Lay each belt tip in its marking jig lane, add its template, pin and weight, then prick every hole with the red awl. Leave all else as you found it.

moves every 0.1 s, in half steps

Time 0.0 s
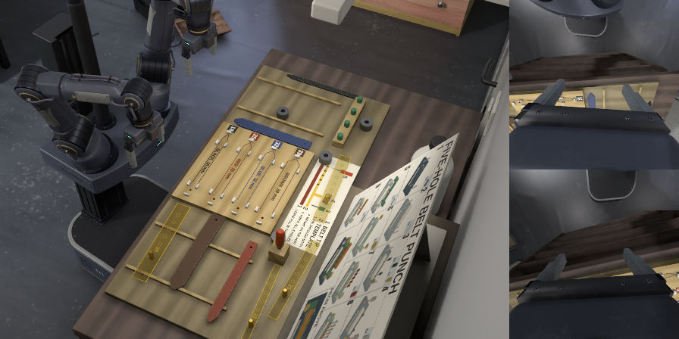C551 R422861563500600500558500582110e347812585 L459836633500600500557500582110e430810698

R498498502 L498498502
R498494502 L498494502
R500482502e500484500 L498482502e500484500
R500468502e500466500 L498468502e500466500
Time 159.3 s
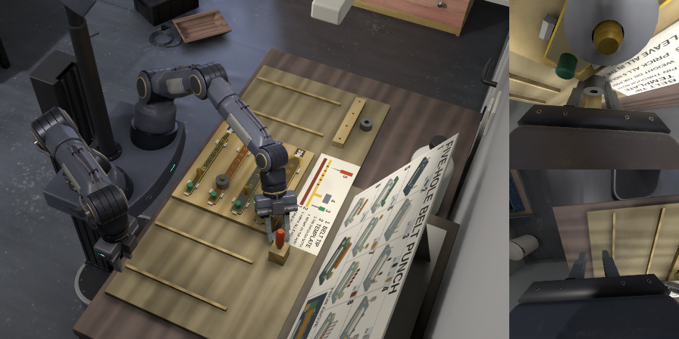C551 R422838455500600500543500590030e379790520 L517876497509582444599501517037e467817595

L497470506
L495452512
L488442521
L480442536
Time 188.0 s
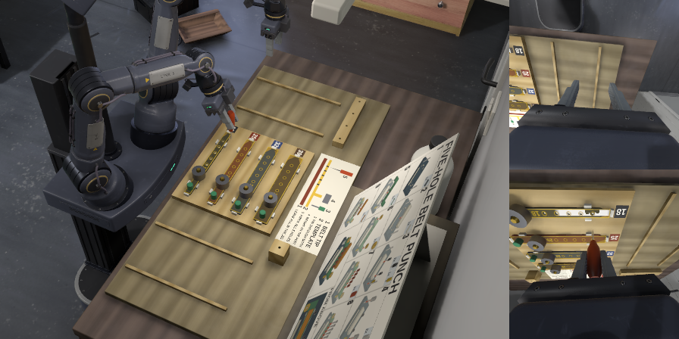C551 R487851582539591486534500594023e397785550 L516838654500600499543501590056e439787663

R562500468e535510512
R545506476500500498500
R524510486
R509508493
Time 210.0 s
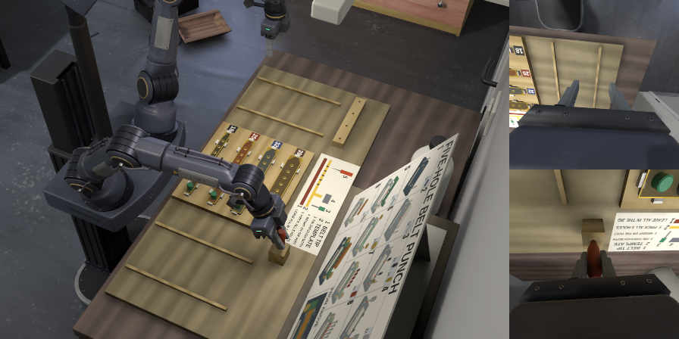C551 R519860484540590486534500594029e421804519 L516838654500600499543501590056e438788663

hold
R496498500
hold
hold
hold
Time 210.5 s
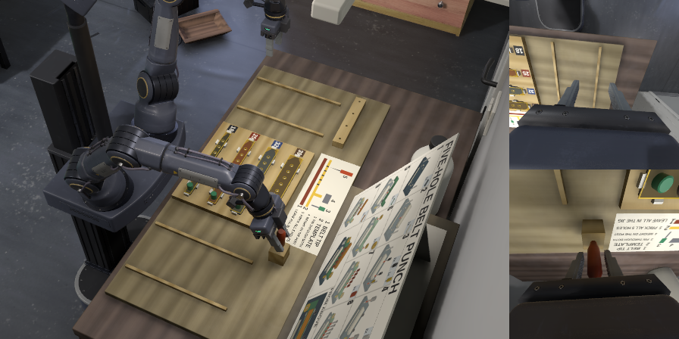C551 R519860484540591486534499594038e421804519 L516838654500600499543501590056e438788663

R498486500
R498468500
R498446502
R496434504
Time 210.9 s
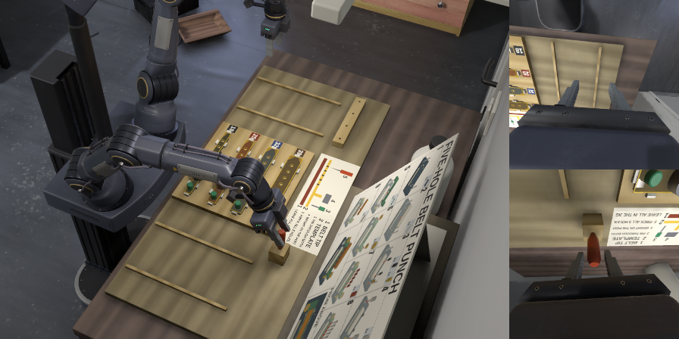C551 R519852484540590486534499594038e422804519 L516838654500600499543501590056e438788663

R485442507
R471458513
R443480526
R422492538
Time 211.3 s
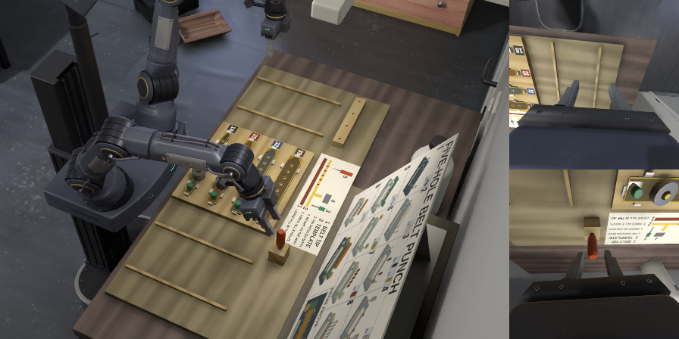C551 R511845488540590486534500594038e415799521 L516838654500600499543501590056e438788663

R411498541
R415500542
R439500530500500500500
R462500518
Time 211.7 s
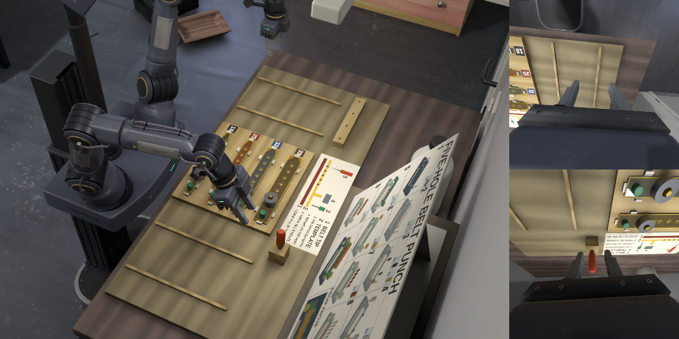C551 R497845495541590485534500594038e397791524 L516838654500600499543501590056e439788663

R481500508
hold
hold
hold
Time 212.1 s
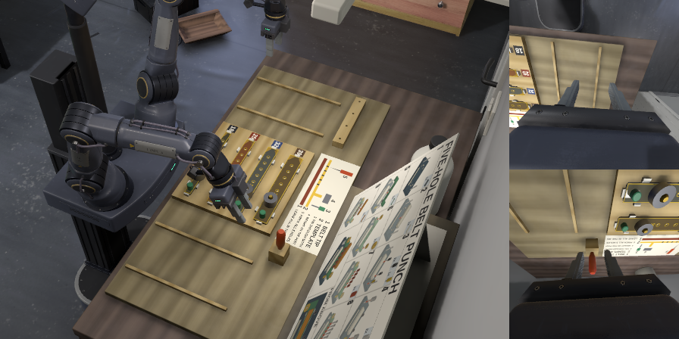C551 R494845496540590486534500594038e395790524 L516838654500600499543501590056e439788663

hold
hold
hold
hold
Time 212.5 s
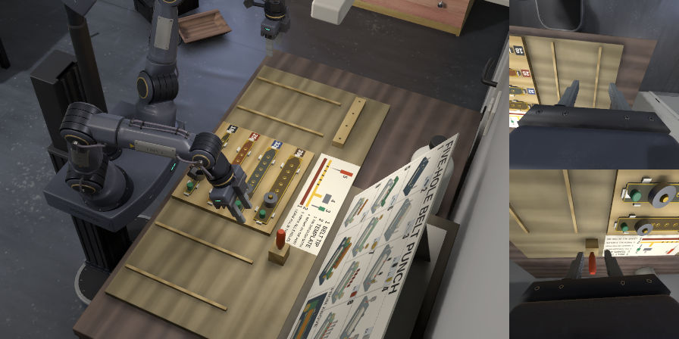C551 R494845496540590486534500594038e395790524 L516838654500600499543501590056e439788663

done
